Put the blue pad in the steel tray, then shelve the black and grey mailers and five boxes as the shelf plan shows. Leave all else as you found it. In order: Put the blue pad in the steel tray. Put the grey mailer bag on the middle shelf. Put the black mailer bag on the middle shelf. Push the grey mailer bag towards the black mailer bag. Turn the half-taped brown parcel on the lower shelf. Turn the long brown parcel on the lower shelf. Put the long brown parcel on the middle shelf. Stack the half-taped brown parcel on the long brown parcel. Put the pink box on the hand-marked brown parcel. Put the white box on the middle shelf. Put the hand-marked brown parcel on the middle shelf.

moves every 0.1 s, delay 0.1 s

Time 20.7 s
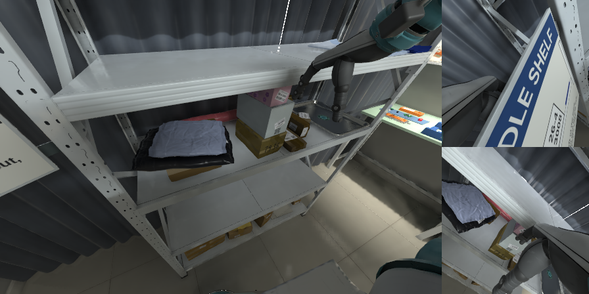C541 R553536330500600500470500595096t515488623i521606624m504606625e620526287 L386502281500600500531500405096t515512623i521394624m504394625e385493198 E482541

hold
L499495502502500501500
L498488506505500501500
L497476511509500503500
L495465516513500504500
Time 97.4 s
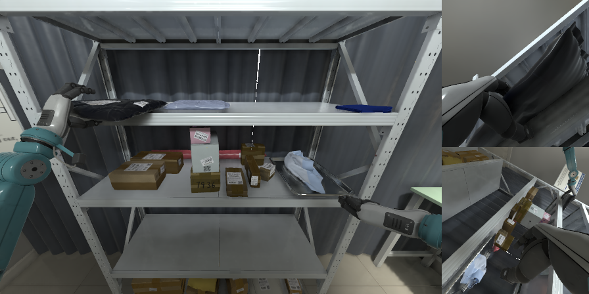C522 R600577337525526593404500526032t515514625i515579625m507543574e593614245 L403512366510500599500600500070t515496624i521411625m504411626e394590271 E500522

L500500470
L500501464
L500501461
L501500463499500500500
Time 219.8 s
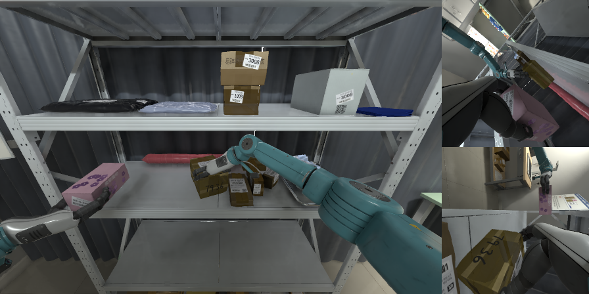C522 R492583382478574563406501466096t513475616i520620616m503617619e562552303 L409568334501491600400500501069t515494625i521411626m504410625e377589219 E500522

Rt501497498i501502498m501502498
Rt501495497i500504497m500504497
Rt503491491i500509492m501511492
Rm500510492
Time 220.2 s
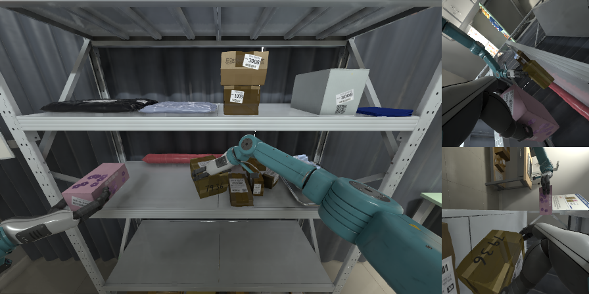C522 R491583382478574563406501466096t513470613i521622614m504619617e562552303 L409568334501491600400500501069t515494625i521411626m504410625e377589219 E500522

Rt502497496i500504496
hold
Rm500501499
hold
hold
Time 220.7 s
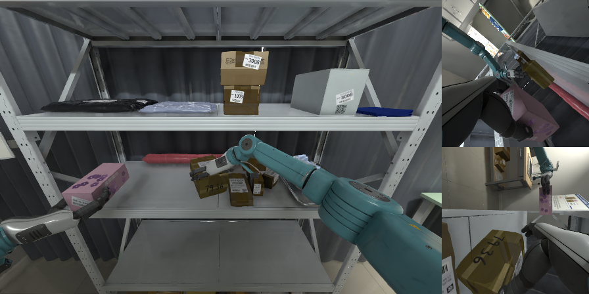C522 R491583382478574563406501466096t515464607i521629608m504629609e562552303 L409568334501491600400500501069t515494625i521411626m504410625e377589219 E500522

R504504506499498501500
R506508510499497502500 Lt503470497
R504508507499498502500
R501503503500499501500
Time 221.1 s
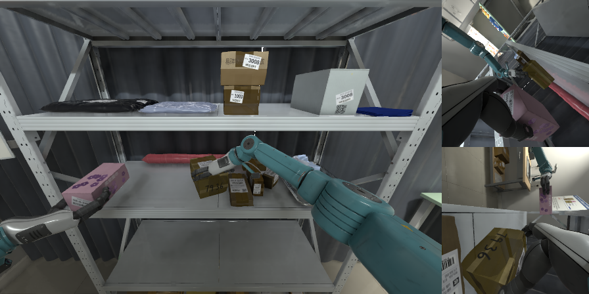C522 R493585384475574562407499464096t515464606i521630607m504630609e559552303 L409568334501491600400500501069t516494625i521411626m504410625e377589219 E500522

R501502501t500501501
Ri501498501
hold
Ri501499501m500494505
Rt501500500m500489509 Lt500471496
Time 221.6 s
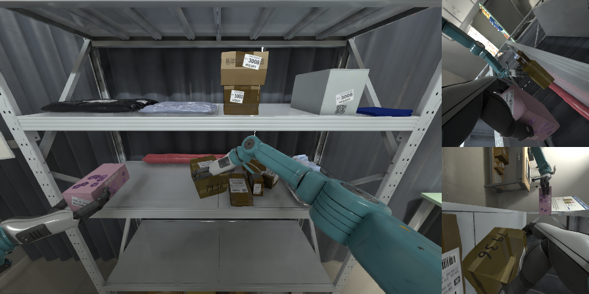C522 R493585384474574562407499463096t515464607i521630607m504630609e558553303 L409568334501491600400500501069t517494625i521411626m504410625e377589219 E500522

Rm500488510
Rt501501501m500496503
Rt500507505i500495503m500500497
Rt500513509i500491506m500498498
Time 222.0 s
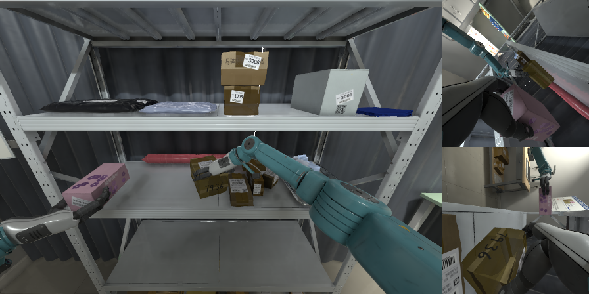C522 R493585384474574562407498463096t515464607i521630607m504623616e558553303 L409568334501491600400500501069t516494625i521411626m504410625e377589219 E500522

Rt501518511i500488507m500495500
Rt501516509m500493501
Rt501516509i500487507m500492503
Rt501515508m500491503
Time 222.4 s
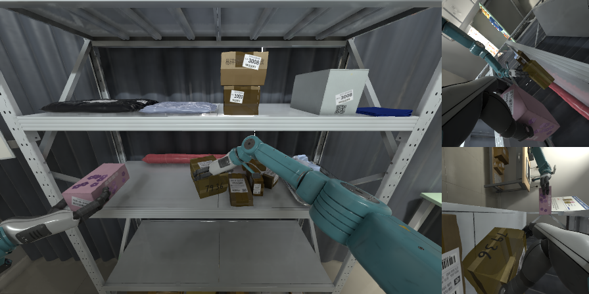C522 R493585384474574562407499463096t514469611i520627608m504624613e558553303 L409568334501491600400500501069t516494625i521411626m504410625e377589219 E500522

Rt501514508
hold
Lt499471497m500509499
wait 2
R495502497500502500500t500510505i501489507m500491503
R491501491500504500500
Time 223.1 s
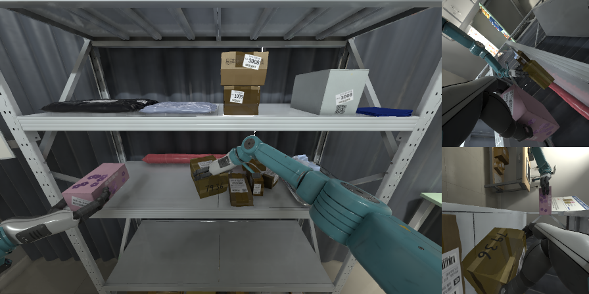C522 R493585384474574562407499463096t515471613i520626609m504623614e558553303 L409568334501491600400500501069t515494625i521411626m504410625e377589219 E500522

R487501482500506500500
R486502473500508500500t505516508i500493504m500495502
R486503467500509501500
R489503465500510501500t506516508e528489497
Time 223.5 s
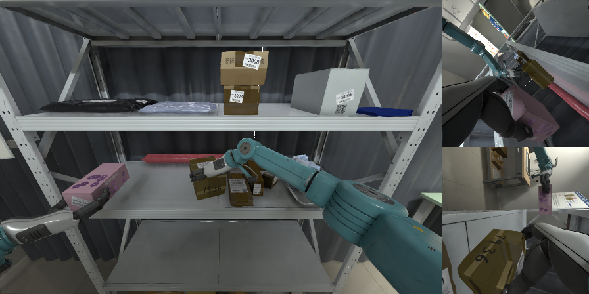C522 R489584378481574564404500471096t511473613i520620613m504619616e566553303 L409568334501491600400500501069t515494625i521411626m504410625e377589218 E500522

R493503464499510501500i501493504m501494502
R496503464499510501500
R498503465499509500500
R498504467499509500500
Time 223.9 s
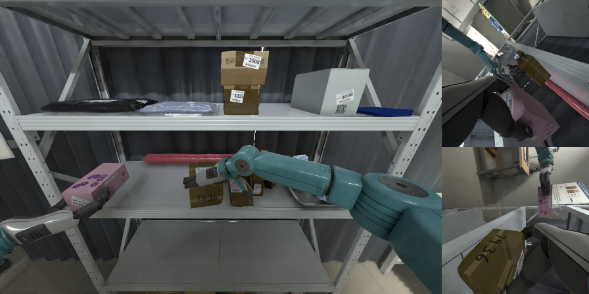C522 R487584365490574566401499486096t511476616i520621613m504619616e576548301 L409568334501491600400500501069t515494625i521411626m504410625e377589219 E500522

R498504473500507501500
R499504481500505501500t504516506i501489506m500491504
R500503490
R500503495
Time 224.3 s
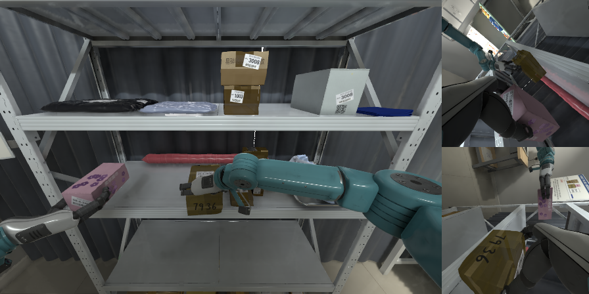C522 R486584355496574567400499496096t511476616i520621613m504619616e579546301 L409568334501491600400500501069t515494625i521411626m504410625e377589219 E500522

hold
hold
R501501495 Lt502470497
R501500492
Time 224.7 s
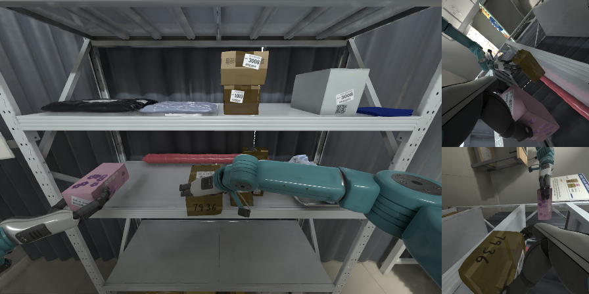C522 R486584354496574567400498497096t512477616i520621614m503619618e580546300 L409568334501491600400500501069t515494625i521411626m504410625e377589219 E500522

R501499489
R501501489
R500500492
Rt501515506
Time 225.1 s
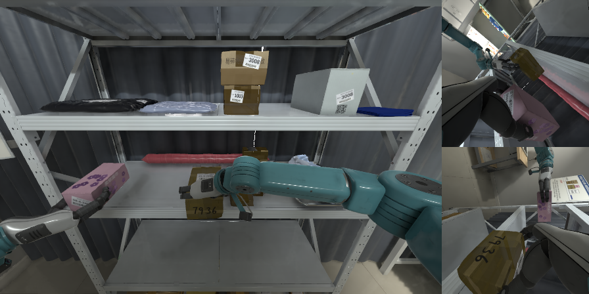C522 R487584351497574567400499497096t514477616i521620614m504618618e581546300 L409568334501491600400500501069t516494625i521411626m504410625e377589218 E500522

hold
hold
hold
Rt500507503i500495502m500496501
Rt501500500i500500501m500501500
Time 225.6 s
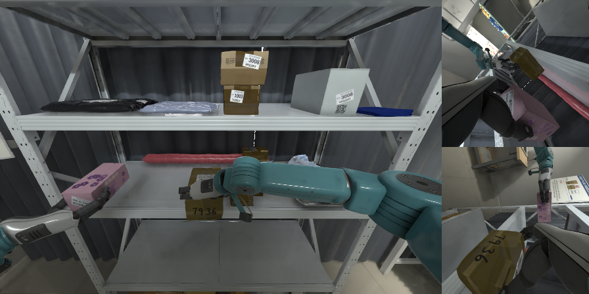C522 R487584350497574567400498497096t513477616i520620614m504618618e581546300 L409568334501491600400500501069t516494625i521411626m504410625e377589219 E500522

Rt500499499i500501499m500501499
Rt499499499i500502498m500502498
Rt499498499i501501498m500502498
Rt501497499i501502498m500503498
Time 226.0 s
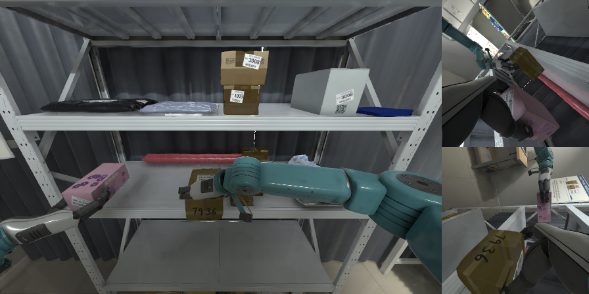C522 R487584350497574567400498497096t513475615i520622613m504620617e581546300 L409568334501491600400500501069t516494625i521411626m504410625e377589219 E500522

Rt502491492i501506495m500509493
Rt503491491i501506496
R500500500t503494492
Rt503498495
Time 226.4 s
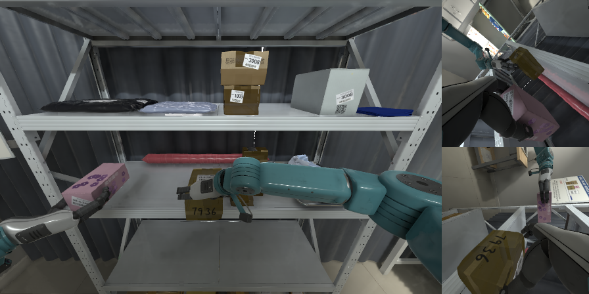C522 R487584350496574567400498496096t514466609i521627608m504627611e581546300 L409568334501491600400500501069t516494625i521411626m504410625e377589219 E500522

Rt503499498i500499501
Ri500499501
hold
Rt504498499
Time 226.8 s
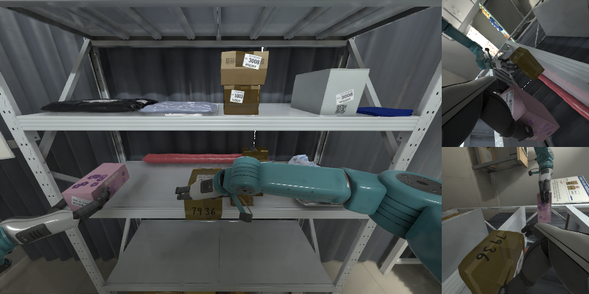C522 R486584350497574567400499496096t514465606i521628608m504629609e581546300 L409568334501491600400500501069t516494625i521411626m504410625e377589219 E500522

hold
B499500500
Rt501500500 B490500499
Rt500501501 B477500499
B466500498
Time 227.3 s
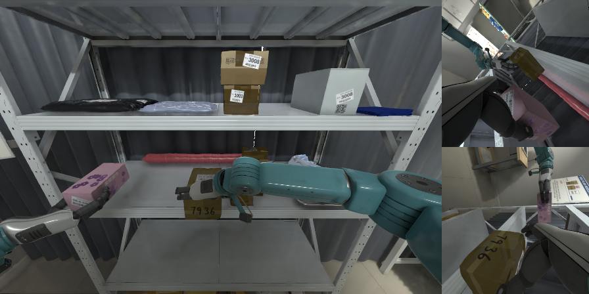C522 R486584350497574567400499496096t517463605i521628608m504629609e581546299 L409568333501491600400500501069t516494625i521411626m504410625e377589217 E500522

Rt498501502 B465500498
B475500499
Rt498501501
hold
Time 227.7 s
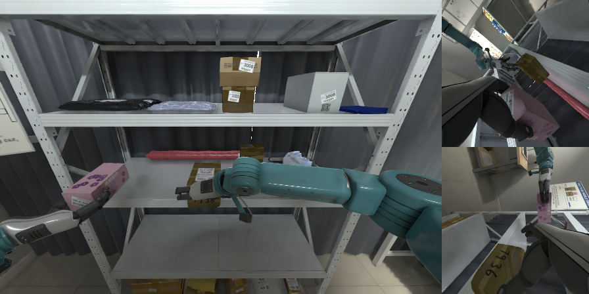C522 R486583350496574567400498496096t516465607i521628608m504629609e581546302 L409568334501491600400500501069t516494625i521411626m504410625e377589220 E500522

hold
hold
hold
hold
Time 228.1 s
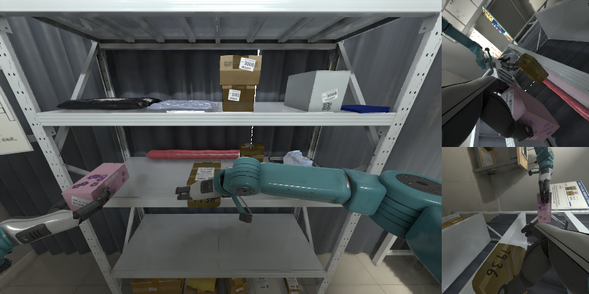C522 R487584350497574567400498497096t515465607i521628608m504629609e581546300 L409568334501491600400500501069t516494625i521411626m504410625e377589218 E500522

hold
hold
hold
hold
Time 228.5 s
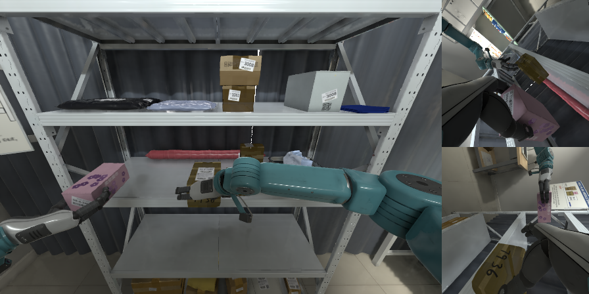C522 R486584350496574567400498496096t515465608i521628608m504629609e581546300 L409568334501491600400500501069t516494625i521411626m504410625e377589218 E500522

R498500500502504503500t500501501i500499501m500498502
R496501500505508507500t500506506i500495504m500494504
R494501499507511511500t500509507m500494504
R493501499509514514500t500504504i500495504m500495504
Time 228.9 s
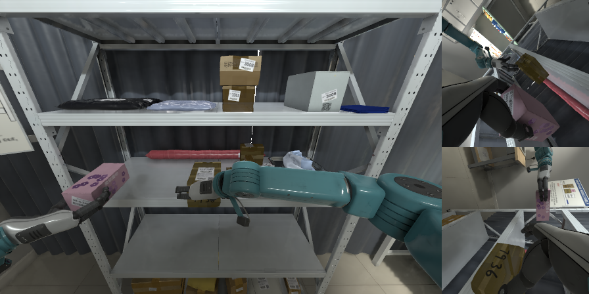C522 R486584350497572569400494502096t515467609i521627610m504627611e581549300 L409568334501491600400500501069t516494625i521411626m504410625e377589219 E500522

R493503499511515517500t500502502i500496504m500496504
R494503500512515519500i500496503m500496503
R496504500512515520500t500501500i500496502m500497502
R497505501512514520500t500502500i500498501
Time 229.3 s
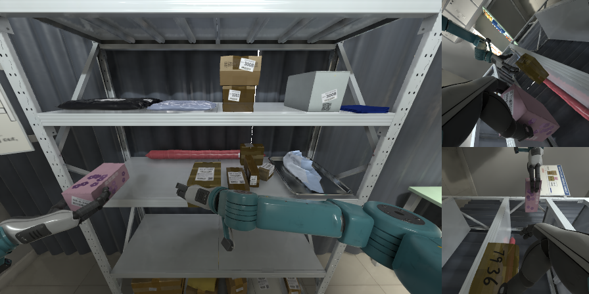C522 R483584350497561579407470519096t515472614i521621615m504621616e579566299 L409568334501491600400500501069t516494625i521411626m504410625e377589219 E500522

R498506501512513521500t500501500
R499507502512512522500t500504503i500496502m500498501e487547479
R501508502513511522500t500500501i500500501m500500501e486543477
R501509503513511523500t500501500e484539476
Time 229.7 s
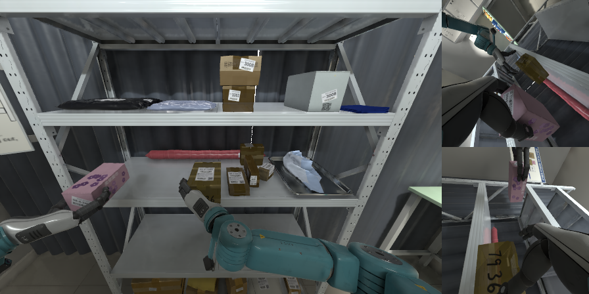C522 R482586351496547588425440529096t515474615i521618616m504619617e574586291 L409568334501491600400500501069t516494625i521411626m504410625e377589219 E500522

R502509503514509524500t500502501i500497502m500498501e482535476
R502509503514508525500t500500499i500500499m500500499e481528478
R503509504514506525500t500499499i500501499m500500499e479520483
R503508505515505525500t500499499e476513488
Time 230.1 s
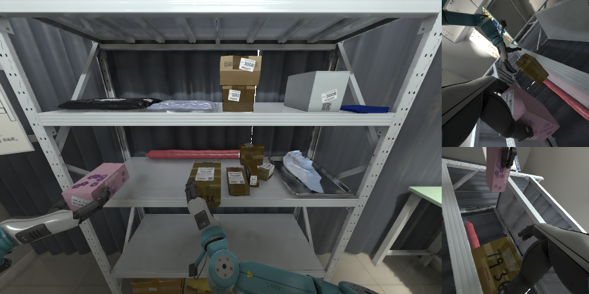C522 R483589353496528596455414524096t515476616i521616618m504618618e567600282 L409568334501491600400500501069t516494625i521411626m504410625e377589219 E500522

R502507504514504525500e474508493
R501506503513502524500
R501503503511501518500
R500502502507501512500
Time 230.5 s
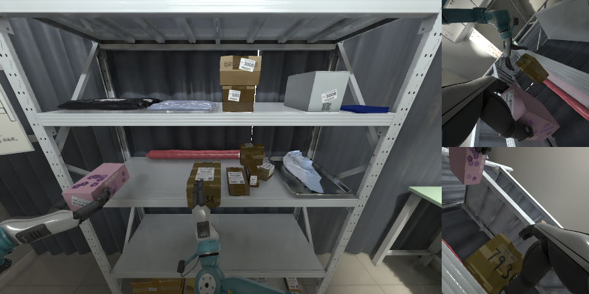C522 R484591355496507600489401507096t515475615i521619616m504619617e557604278 L409568334501491600400500501069t516494625i521411626m504410625e377589219 E500522

R500500501503501506500
R500500500501500502500
hold
hold
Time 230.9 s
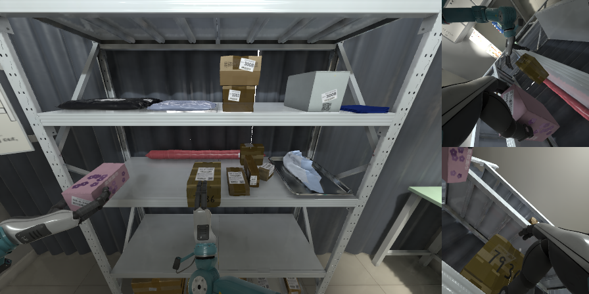C522 R484591355496500600500400500096t515475615i521619616m504619617e552604278 L409568334501491600400500501069t516494625i521411626m504410625e377589219 E500522

R501500506
R501500513 Lt500471496m501509499
R501500517
R501500517499499500500e497490509
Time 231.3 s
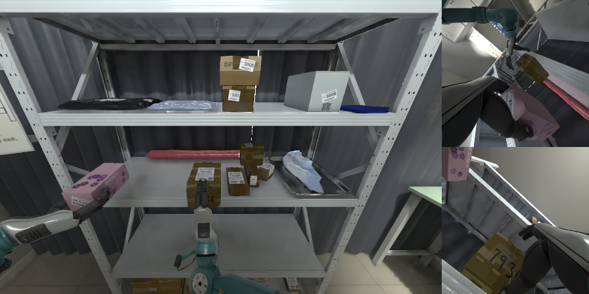C522 R484591358496500600500400500096t515475615i521619616m504619617e551603279 L409568334501491600400500501069t515494625i521411626m504410625e377589219 E500522

R501500514e498490510
R501500510e498491508
R500501505
hold
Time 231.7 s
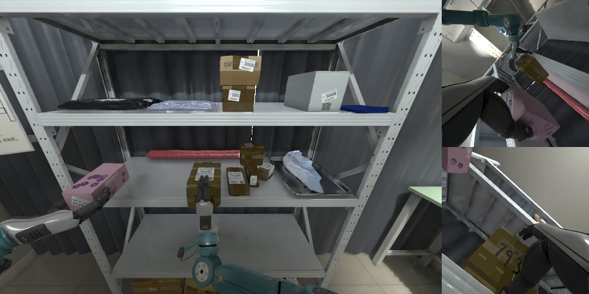C522 R485592363495500600500400500096t515475615i521619616m504619617e550600282 L409568334501491600400500501069t515494624i522411626m505410625e377589219 E500522

hold
R501500500
hold
Rt500504503i500494504m500495504
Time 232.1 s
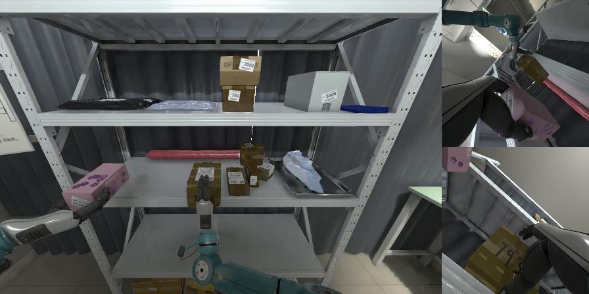C522 R485592364495501600500400501096t515475615i521619616m504619617e550599283 L409568334501491600400500501069t515494624i522411626m505410625e377589219 E500522

Rt500511507i500489507m500490507 Lt502471497
Rt500511507i500488507m500489507
Rt500506504i500488506m500488505
Rt500495496i500488503m500488502
